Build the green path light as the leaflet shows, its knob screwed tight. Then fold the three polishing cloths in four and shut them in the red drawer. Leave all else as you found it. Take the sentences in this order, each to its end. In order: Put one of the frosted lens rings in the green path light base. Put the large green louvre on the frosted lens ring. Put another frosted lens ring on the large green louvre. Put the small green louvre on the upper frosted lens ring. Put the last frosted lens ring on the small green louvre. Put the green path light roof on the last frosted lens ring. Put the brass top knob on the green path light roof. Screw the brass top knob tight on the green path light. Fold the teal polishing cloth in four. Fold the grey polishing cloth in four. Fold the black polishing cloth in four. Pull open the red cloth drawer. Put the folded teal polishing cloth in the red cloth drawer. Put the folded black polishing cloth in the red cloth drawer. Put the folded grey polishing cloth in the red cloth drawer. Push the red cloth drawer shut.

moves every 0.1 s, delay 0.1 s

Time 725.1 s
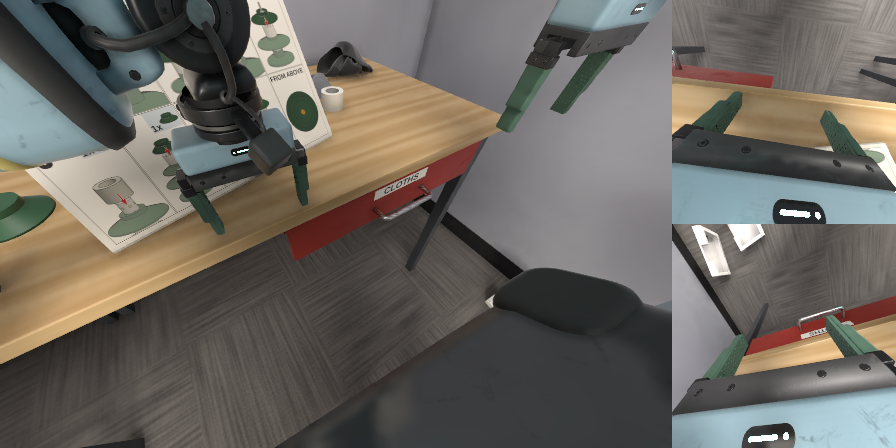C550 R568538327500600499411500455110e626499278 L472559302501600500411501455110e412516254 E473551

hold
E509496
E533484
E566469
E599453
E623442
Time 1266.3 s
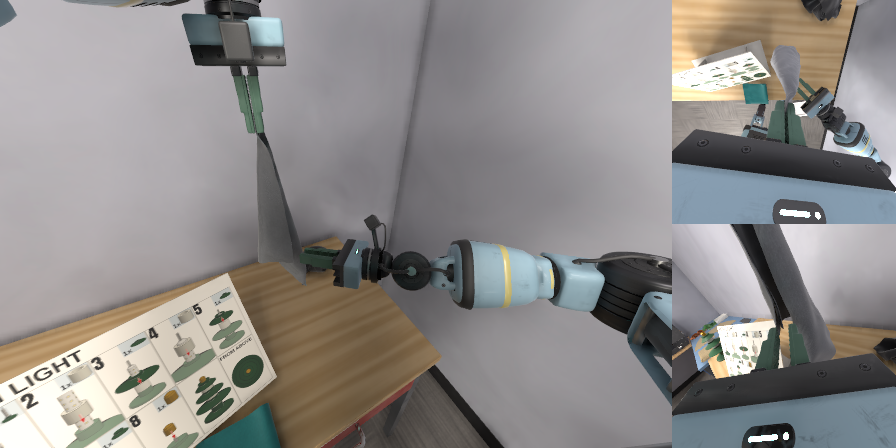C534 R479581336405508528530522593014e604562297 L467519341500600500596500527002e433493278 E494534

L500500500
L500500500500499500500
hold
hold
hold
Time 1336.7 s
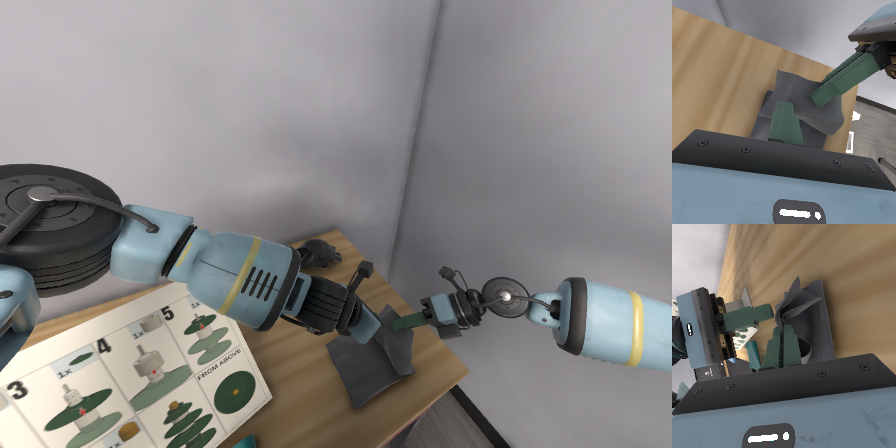C534 R530617317419558510557576531002e631563263 L521617324553577536556500417000e431530289 E494534

L501497508e508493499
L502497508e510493499
L502497509
L501496509
L501497509e504498499
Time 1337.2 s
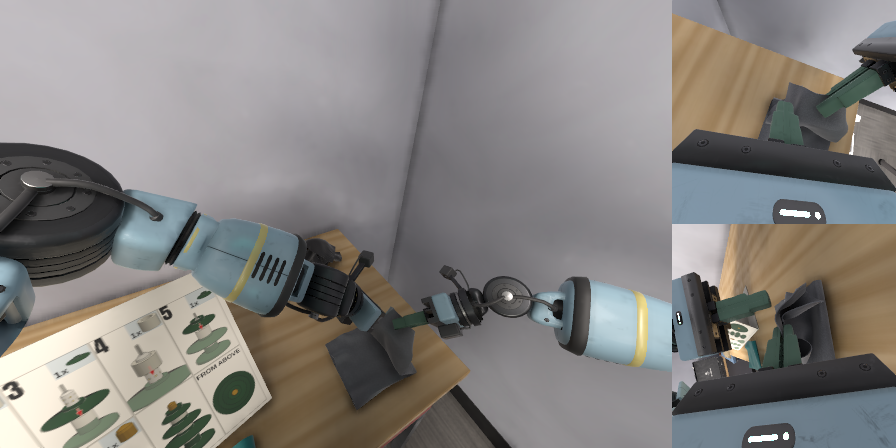C534 R530616317419558510557576531002e631563262 L522615328553577536556500417000e435525288 E494534

L501498509e502500500
L501498509e502500500
L500499509e502503501
L500498510e500501500
L499499510e501503501
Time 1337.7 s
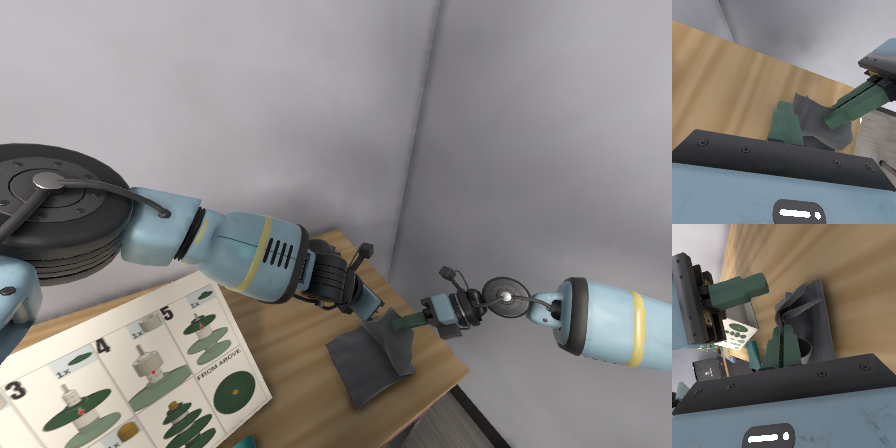C534 R530617317419558510557576531002e631563263 L523614334553577536556500417000e436526289 E494534

L499499511e502503501
L500500510e501504501
L500498510e500504501
L500501506e499505501
hold
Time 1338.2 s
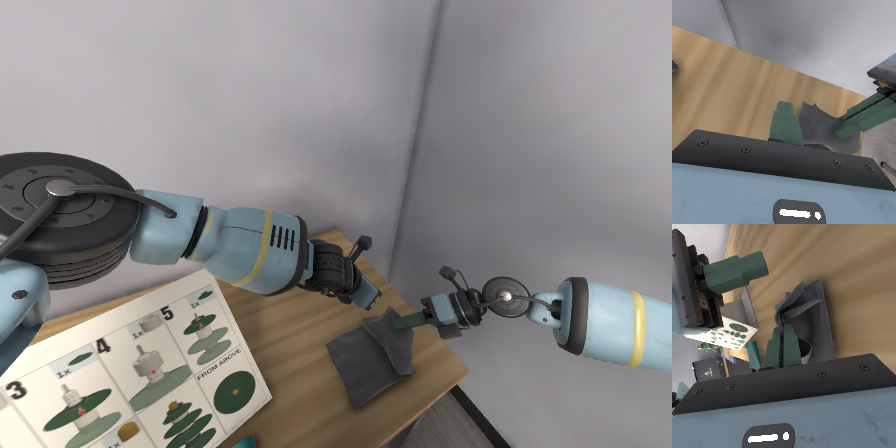C534 R530617317419557510557576531002e631563263 L522614339553577536556500417000e436529289 E494534

hold
hold
hold
hold
L492489500500500500510e484498499
L483478499500500500513e473495498
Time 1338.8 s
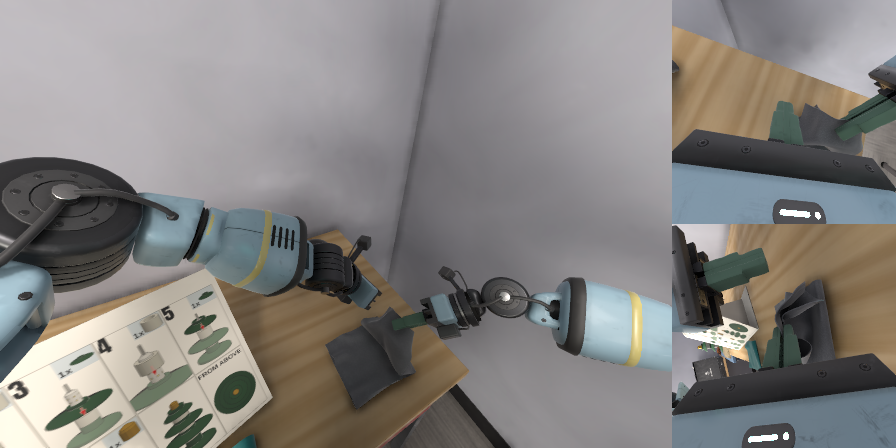C534 R530617317419558510557576531002e631563263 L521612339553577536556500417000e434529289 E494534

L479474499e472488495
L480475500500500500507e477486494
L481477499e478486492
R500501500500500500500 L481477499500501500505e477488492
R497502498501500498500 L480478494499501501500e476489491
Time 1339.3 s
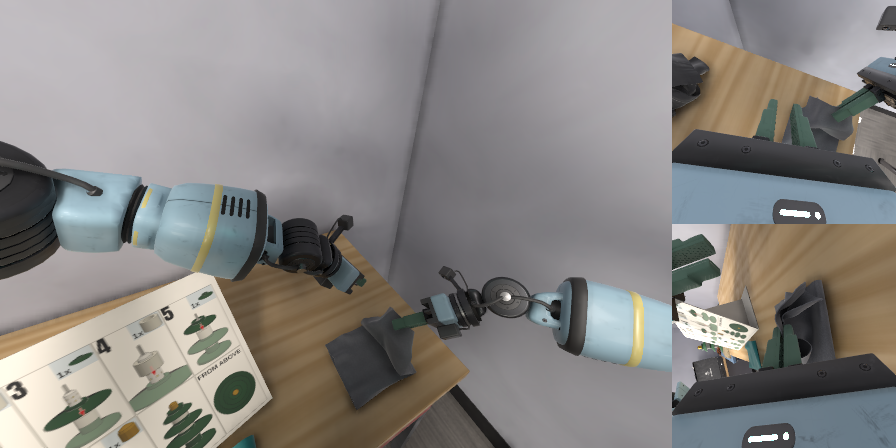C534 R530617317419558510558576531002e631563263 L510599338553577536556500417025e420521286 E494534

R493502497502500496500 L479477490498501502505e475487489
R492504495502500496500 L478481487498502503500e478488489
R493504496503501496500 L478481487498502503505e477489488
R493504495503501495500 L478481488498502503500e478491488
R493503496502500495500 L478480488498502502505
